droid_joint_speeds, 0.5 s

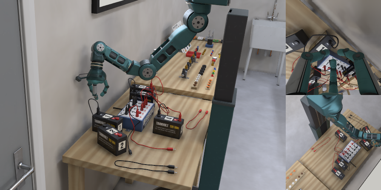R joints -23 34 86 27 -112 115, 505 196 210, 5 -24 -97, 18 -95 25, 26, tips 0 -21 152, 19 11 153, -19 11 153. Torso joints 774. Base. Camera -135 1632 888, 25 -89 -39, -95 -29 6

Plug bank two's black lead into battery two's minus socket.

[-0.21, -0.04, 0.12, -0.02, 0.02, -0.35, 0.82, 0.000, 0.000, 0.000, 0.000, 0.000, 0.000, 0.000, 0.000, 0.000, 0.000, 0.000, 0.000, 0.000]
